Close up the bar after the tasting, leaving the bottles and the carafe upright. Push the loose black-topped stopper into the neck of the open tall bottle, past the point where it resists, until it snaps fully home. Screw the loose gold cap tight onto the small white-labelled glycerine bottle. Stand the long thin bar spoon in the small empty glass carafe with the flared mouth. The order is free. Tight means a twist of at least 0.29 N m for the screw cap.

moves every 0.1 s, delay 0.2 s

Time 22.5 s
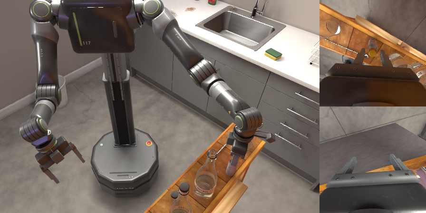C545 R415716380536592486573481565101e380689456 L568711391500600500465500406046e540662460

L498498502500500500500
hold
hold
hold
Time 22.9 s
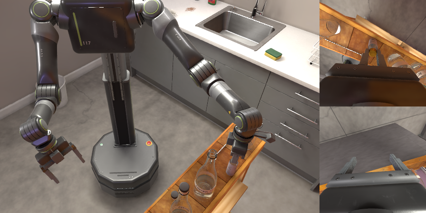C545 R415716380536592486573481565101e380689456 L568712391500600500466500406022e540662460

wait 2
R504499503499497499500 L494490503
R510500505498494497497 L487483504499500501500
R516500507497491495500 L474483506498498503500
R520500507496488494500 L460487507497496505500
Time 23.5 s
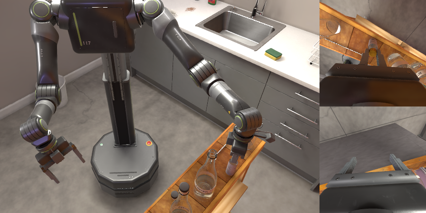C545 R416716380536592487572481567101e380689456 L567710391500600500465500406022e540663460

R525500508495485493500 L450491507495495507500
R530501509494483491500 L445496507494494509500
R533501509493483490500 L443499507495494510500
R533500508493483491500 L443500507495494510500
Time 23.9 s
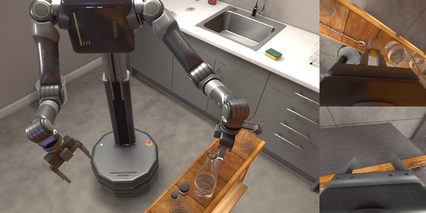C545 R425717383546588489557480580101e383690458 L552705393494600494470493405022e540671465

R534500509493483490500 L443500507495493511500
R533499509492483490494 L443500507495493511500
R532499509491483490500 L443500507495494511500
R531498509491483489500 L443500506496494511500
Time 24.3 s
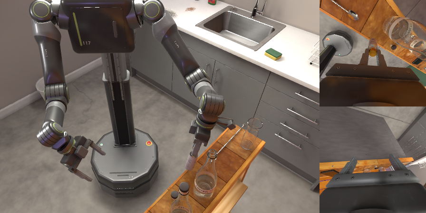C545 R441717386561579495531482593098e388691459 L527705396480597485482482403022e537682471

R530498509491484489500 L444499506496494512500
R529497508491485489496 L445499506496494512500
R529497509491485488500 L450500506497495510500
R528497510490485488500 L456499504498496508500
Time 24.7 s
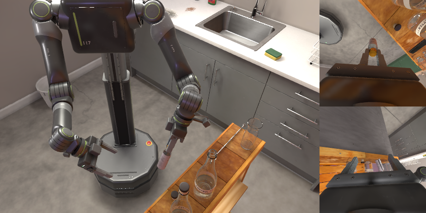C545 R455717389573568502503493600092e393689459 L503705398467591476495473404022e527692474

R527497510490486488500 L467497502499497505500
R526499510491487488497 L479497501499499502500
R524501509493491491500 L489498501
R521504508495494494500 L497498502500500501500
